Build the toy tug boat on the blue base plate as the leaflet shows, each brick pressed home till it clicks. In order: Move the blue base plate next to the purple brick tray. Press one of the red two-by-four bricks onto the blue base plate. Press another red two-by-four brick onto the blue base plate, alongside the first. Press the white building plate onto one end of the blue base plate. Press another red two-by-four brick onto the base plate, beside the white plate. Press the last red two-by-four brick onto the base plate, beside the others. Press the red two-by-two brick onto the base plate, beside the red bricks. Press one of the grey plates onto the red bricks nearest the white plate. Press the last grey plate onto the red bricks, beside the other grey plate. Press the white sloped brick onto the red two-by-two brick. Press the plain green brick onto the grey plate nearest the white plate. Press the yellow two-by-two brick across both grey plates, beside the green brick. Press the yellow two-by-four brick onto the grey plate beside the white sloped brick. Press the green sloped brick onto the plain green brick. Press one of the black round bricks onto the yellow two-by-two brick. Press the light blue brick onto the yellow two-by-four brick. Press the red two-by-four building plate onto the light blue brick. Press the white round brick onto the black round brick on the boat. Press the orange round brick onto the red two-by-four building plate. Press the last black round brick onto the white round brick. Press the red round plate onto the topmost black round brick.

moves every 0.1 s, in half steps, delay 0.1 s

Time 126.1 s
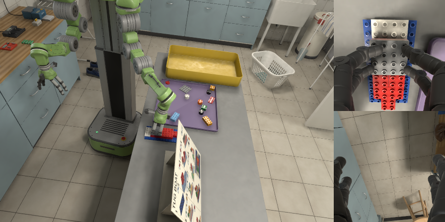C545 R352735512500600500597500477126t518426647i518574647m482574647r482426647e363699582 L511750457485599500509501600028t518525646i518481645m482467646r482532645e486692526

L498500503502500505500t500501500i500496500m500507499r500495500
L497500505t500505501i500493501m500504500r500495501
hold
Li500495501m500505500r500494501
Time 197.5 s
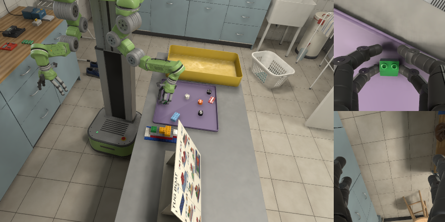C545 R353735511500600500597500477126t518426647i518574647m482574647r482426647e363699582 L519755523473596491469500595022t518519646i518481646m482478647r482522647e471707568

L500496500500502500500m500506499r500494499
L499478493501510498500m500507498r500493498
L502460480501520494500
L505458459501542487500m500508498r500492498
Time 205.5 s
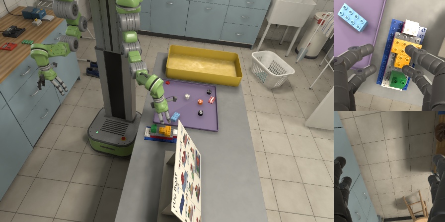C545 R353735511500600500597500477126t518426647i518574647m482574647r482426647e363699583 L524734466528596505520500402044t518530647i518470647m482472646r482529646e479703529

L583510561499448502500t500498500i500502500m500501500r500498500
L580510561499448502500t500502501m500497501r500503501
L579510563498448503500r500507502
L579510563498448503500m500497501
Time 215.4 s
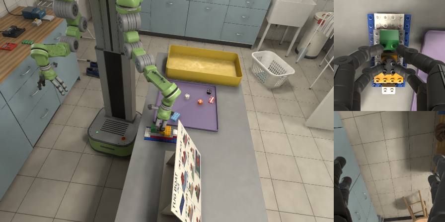C545 R353735511500600500597500477126t518426647i518574647m482574647r482426647e363700582 L514740456484599502509499600022t518519647i518481647m482483647r482517647e489686523

Lt500515500i500484500m500496496r500504496
L499492502t500510500i500489500m500493498r500508498
Lm500487502r500513502
L498496503m500485504r500516504
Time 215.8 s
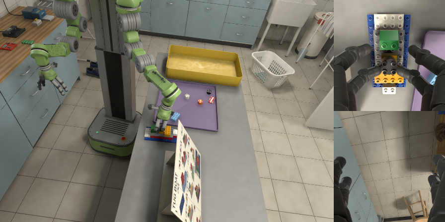C545 R353735511500600500597500477126t518426647i518574647m482574647r482426647e363700582 L514740456484599502509500600056t518536647i518464647m482478642r482522642e489686523

Lm500487504r500513504
hold
hold
L502480508500502500500t500502500i500498500m500497500r500503500
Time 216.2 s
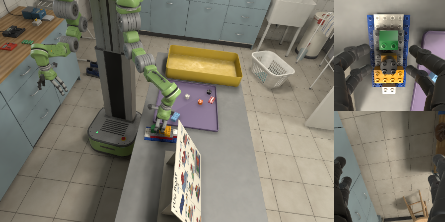C545 R353735511500600500597500477126t518426647i518574647m482574647r482426647e363700582 L514740456484599502509500600058t518537647i518463647m482464646r482536646e489685523

L509464521500506500500t500506500i500493500m500493500r500507500
L522472547500514500500t500506500
L536492571499524502500
L543508582501528503500
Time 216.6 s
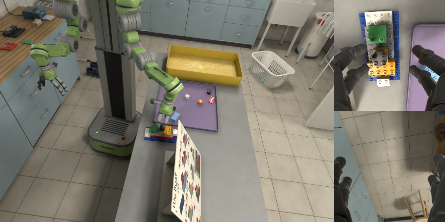C545 R353735511500600500597500477126t518426647i518574647m482574647r482426647e363700582 L518735463484599503516500599069t518543647i518457647m482458646r482542647e489683526

L544518585501528503500
L544524585502528501500
L542524581502528501500e507512536
L538526572502524501500e507506532
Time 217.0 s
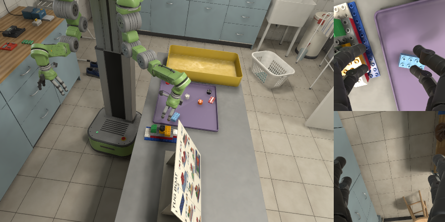C545 R353735511500600500597500477126t518426647i518574647m482574647r482426647e363700582 L528739481484598506537500593071t518543647i518457647m482457646r482543647e491688536

Re500502500 L532526562502520501500e506504526
L520522541502514501500e504508514
L510516519e502510505
L502510508501502498500e500508500
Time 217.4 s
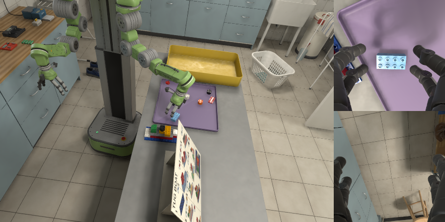C545 R353735511500600500597500477126t518426647i518574647m482574647r482426647e363700582 L534745491483598509549501587071t518543647i518457647m482457646r482543647e492689542

hold
hold
L498498503500500500500
L499502502t500497500i500503500m500503500r500497500
L502520501t500492500i500508500m500509500r500492500
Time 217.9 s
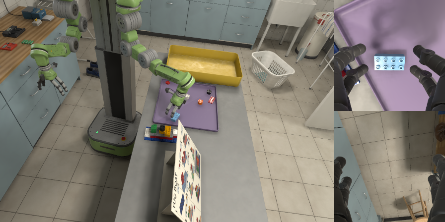C545 R353735511500600500597500477126t518426647i518574647m482574647r482426647e363700582 L534746492484598509549500587071t518543647i518456647m482457646r482543647e492690542

L503538502500498500500t500488500i500512500m500512500r500488500
L501532503t500488500i500512500m500512500r500488500
L499516502t500497499i500505499m500505499r500495499
Lt500491498i500513497m500513497r500487497
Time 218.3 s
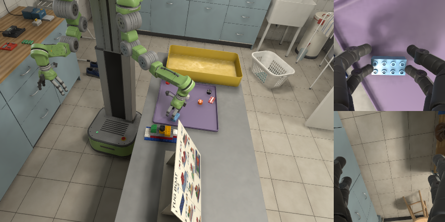C545 R353735511500600500597500477126t518426647i518574647m482574647r482426647e363700582 L535752492483598510548500587049t518532647i518467647m482467646r482533647e492693542

L498502503t500486496i500520494m500522494r500478494
Lt500483495i500523493m500527492r500473492
Lt500491497i500513496m500525493r500475493
Lt500511504i500485505m500504501r500496501
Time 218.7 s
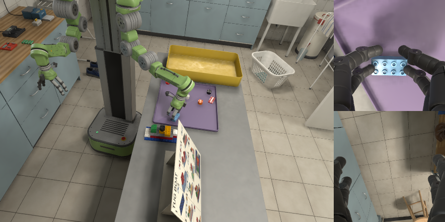C545 R353735511500600500597500477126t518426647i518574647m482574647r482426647e363700582 L535752492484598509549500587016t518518643i518486642m482468646r482532646e492694542

Lt500514505r500495501
Li500484505m500505501r500494501
Lm500506500
Lr500493499
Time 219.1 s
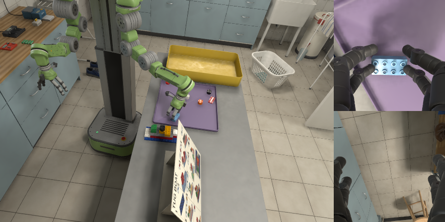C545 R353735511500600500597500477126t518426647i518574647m482574647r482426647e363700582 L535752492484598509548500587038t518528647i518473646m482468647r482532647e492694542

Lm500507499
L499500502m500508499r500492499
L497484498501498503500
L494464490501496503500m500509498r500491498
L487448465500488500500r500490498
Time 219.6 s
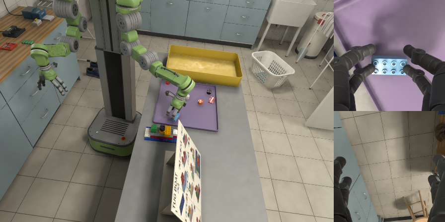C545 R353735511500600500597500477126t518426647i518574647m482574647r482426647e363700582 L535750491483598509548500588041t518528647i518472647m482468648r482532648e492693542

L477446443500478500500m500510498
L471450426500474500500m500510497r500489497
L470458419500472500500m500511497e507470451
Re501494503 L470464419500470500500r500488497e506480448
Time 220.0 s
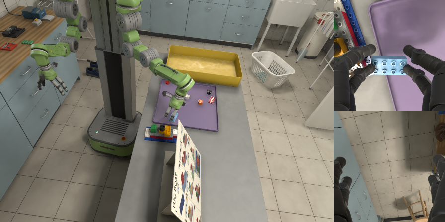C545 R353735511500600500597500477126t518426647i518574647m482574647r482426647e363700582 L530739477482598507533499594041t518528647i518472647m482468647r482531648e494684535

L472466420499470502500m500512497r500488497e505482450
L475470426497472501500m500513497r500487497e503480454
Re499498497 L475480438498476499500m500514496r500486496e502490460
L482492458498484499500
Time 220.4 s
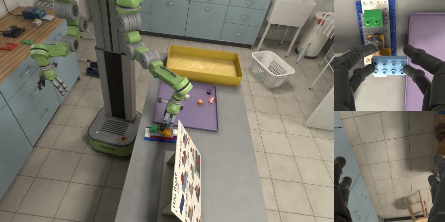C545 R353735511500600500597500477126t518426647i518574647m482574647r482426647e363699583 L524733460480598503512499599041t518528647i518472647m482468647r482532647e495679524

L490502481498492499500m500515496r500485496
L496504495r500485496
Lm500516496r500484496
Lm500517496
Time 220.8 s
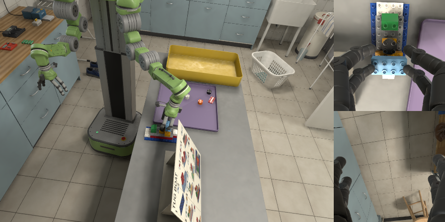C545 R353735511500600500597500477126t518426647i518574647m482574647r482426647e363699583 L523733455480598502506499600041t518528647i518472647m482468647r482532647e495679520

Lm500517495r500483495
L499498502m500518495
L499502502498498499500m500519495r500482495
L501506503
L501510503m500520495r500481495
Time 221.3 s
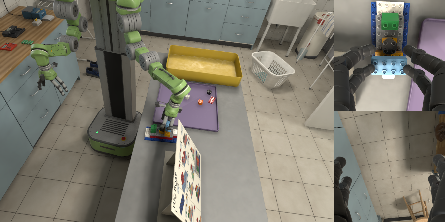C545 R353735511500600500597500477126t518426647i518574647m482574647r482426647e363699583 L523734455481598501506500600041t518528647i518472647m482468647r482532647e495679520

L498514503m500520494r500480494
L496514503m500521494
L495512502r500479494
L496510503m500522494
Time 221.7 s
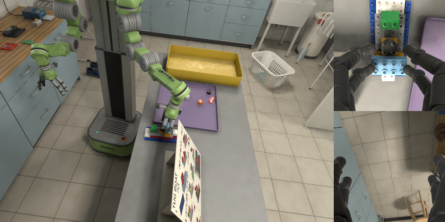C545 R353735511500600500597500477126t518426647i518574647m482574647r482426647e363699583 L523737455481598501505500600041t518528647i518472647m482468647r482532647e494681520

L498510503m500523494r500478493
L498504503m500523493r500477493
Lm500524493
Lr500476493
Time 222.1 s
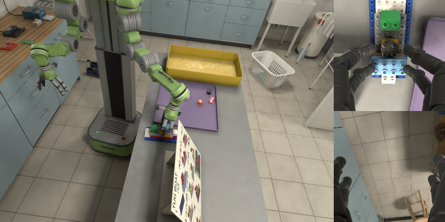C545 R353735511500600500597500477126t518426647i518574647m482574647r482426647e363699583 L522739455481598501505500600041t518528647i518472647m482468647r482532647e494683521

Lm500525493r500476492
L498502503m500525492r500475492
L498510503m500526492
L498522503r500474492
L498530503500500500500m500527492
L498536503r500472492
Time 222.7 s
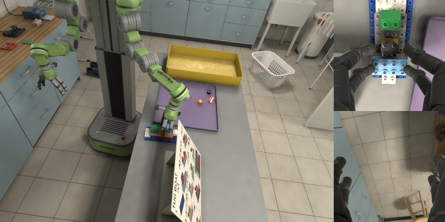C545 R352735511500600500597500477126t518426647i518574647m482574647r482426647e363699583 L522740455482598500505501600041t518528647i518472647m482468647r482532647e494683521

L498538503m500528492r500472492
L498542503m500529491r500471492
L500542504500500504500r500470492
L500542504499500506500r500469492
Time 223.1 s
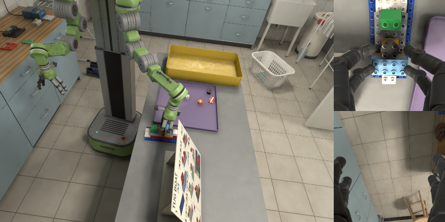C545 R352735512500600500597500477126t518426647i518574647m482574647r482426647e363699583 L522740455484599499505502600041t518528647i518472647m482469647r482533646e494684520

L501542503503500506500m500530491
L500542500510500506500m500531491r500468492
L499542502506500506500m500532490
L500540504501500507500r500466492
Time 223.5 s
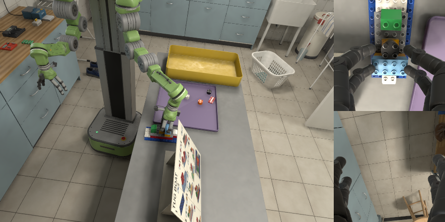C545 R352735512500600500597500477126t518426647i518574647m482574647r482426647e363699583 L522740455484599501505500600041t518528647i518472647m482469646r482533646e494684519

L499530506m500531491r500465491
L500518504m500532491r500464491
L500508504m500533490r500464490
L500500504500500504500m500534490r500464490
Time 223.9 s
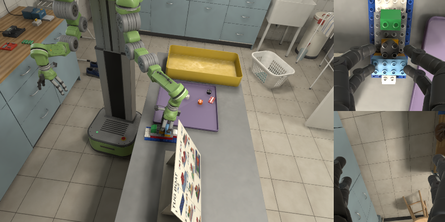C545 R352735511500600500597500477126t518426647i518574647m482574647r482426647e363699583 L522740455483598501505500600041t518528647i518472647m482469647r482532647e494683520

L500498504m500534489r500464489
Lr500464488
L498500503m500535487r500463487
hold
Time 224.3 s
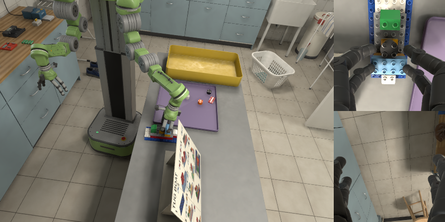C545 R353735511500600500597500477126t518426647i518574647m482574647r482426647e363699583 L523740455482598501505500600041t518528647i518472647m482468648r482531648e494683521

Lt500502500i500498500m500534487r500465487
Lt500508500i500492500m500529489r500471489
L498498503t500513500i500487500m500523491r500477491
Lt500516500i500483500m500515494r500485494
L499496502t500517500i500482500m500507497r500494497
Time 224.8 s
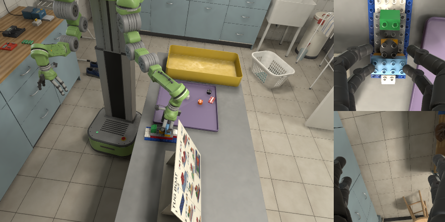C545 R353735511500600500597500477126t518426647i518574647m482574647r482426647e363699583 L522740455481598501505500600055t518536647i518465647m482468648r482531648e494683521

L499494502t500512500i500487500m500503498r500498498
Lm500499499r500502499
L498494503m500495500r500506500
Lm500486501r500515501
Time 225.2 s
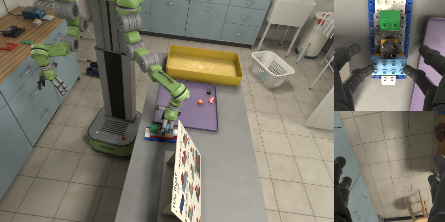C545 R353735511500600500597500477126t518426647i518574647m482574647r482426647e363699583 L522740455481598501505500600089t518552647i518448647m482468646r482531646e494683521

Lm500482501r500518501
Lm500484500r500515500
Lr500509500
Lr500505500
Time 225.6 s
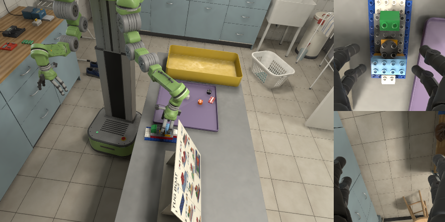C545 R353735511500600500597500477126t518426647i518574647m482574647r482426647e363699583 L522739455481598501505500600090t518553647i518447647m482451647r482549647e494682521

Lm500498500
L502488505500498500500t500491500i500504500m500506501r500494500
L509470512500496500500t500486500i500509500m500512501r500489500
L526464531500488500500t500489500i500511500m500512500r500489500
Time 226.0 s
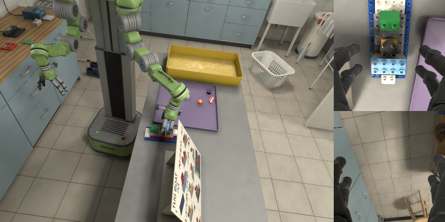C545 R353735511500600500597500477126t518426647i518574647m482574647r482426647e363699583 L523739456481598501505500600087t518551647i518448647m482448647r482552647e494682521

L549476555500478500500i500511500m500511500r500489500
L568494575500470500500t500498500i500511500m500512500r500488500
L577506580500466500500t500497500i500512500m500512500r500488500
L575512579500466500500t500492500i500512500m500512500r500488500
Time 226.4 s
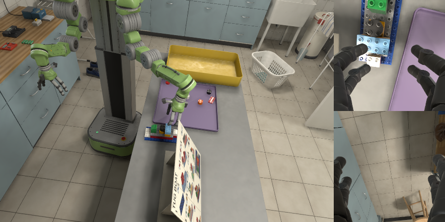C545 R353735511500600500597500477126t518426647i518574647m482574647r482426647e363699583 L533734466481598497490501599063t518540647i518461647m482462647r482538647e497680528

L573514578502468501500t500488500i500513500m500513500r500487500
L573512578502468501500t500488500i500511500m500506500r500494500
L575512579501468498500t500488500i500506500m500506500r500494500
L575512579501468498500t500494500i500504500
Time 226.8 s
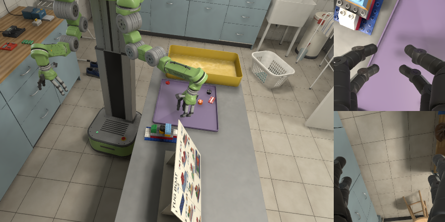C545 R353735511500600500597500477126t518426647i518574647m482574647r482426647e363699583 L550737482482598493465500594037t518528647i518475647m482476647r482524647e503682538

L575512579500466500500t500498499i500504499m500504499r500496499
L575512579500466500500t500498500i500502500m500501500r500498500
L575512579501468498500
L574514576501468498500
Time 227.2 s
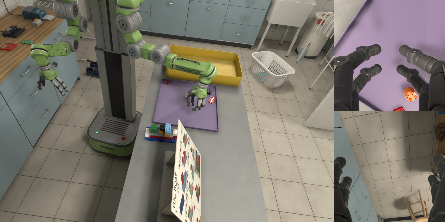C545 R353735511500600500597500477126t518426647i518574647m482574647r482426647e363699583 L567740499484598489442500582026t518522647i518480647m482480647r482520647e511683545

L574512576501468498500
L573512578499468497500
L575512579499468497500
L574512576501470498500
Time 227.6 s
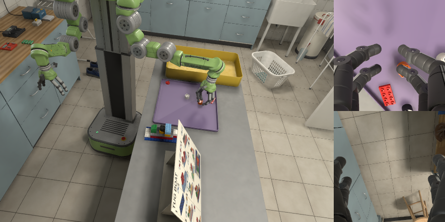C545 R353735511500600500597500477126t518426647i518574647m482574647r482426647e363699583 L584743515487598485424500566024t518520647i518480647m482479647r482520647e520682552

L568514571501472498500
L554518556499476497500
L531518534499486497500
L513514514502494497500
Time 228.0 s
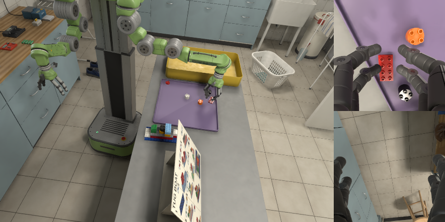C545 R353735511500600500597500477126t518426647i518574647m482574647r482426647e363699583 L599747530490598483412499548024t518520647i518480647m482479647r482520647e530679558

hold
hold
hold
L499498502
